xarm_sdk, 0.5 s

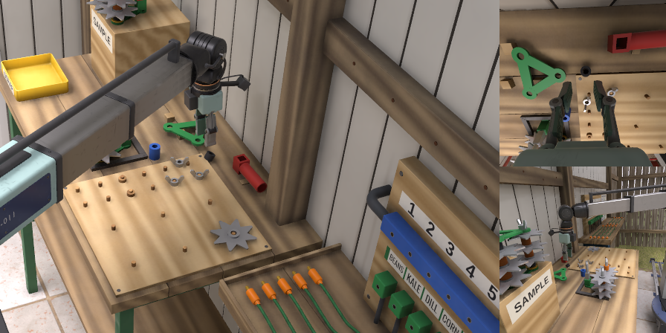R 515 -724 45, 0 -7 -100, -100 -1 0, 36. Base. Camera -866 -1 1184, 67 -41 -62, -46 -88 10
arm.set_servo_cartesian([515.1, -724.5, 44.7, 179.9, -3.9, -89.7])
arm.set_gripper_position(319)
base.move(0.0, 0.0, 0.0)

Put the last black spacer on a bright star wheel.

arm.set_servo_cartesian([507.4, -735.0, 37.0, 179.6, -4.3, -90.1])
base.move(-0.3, 0.0, 0.0)
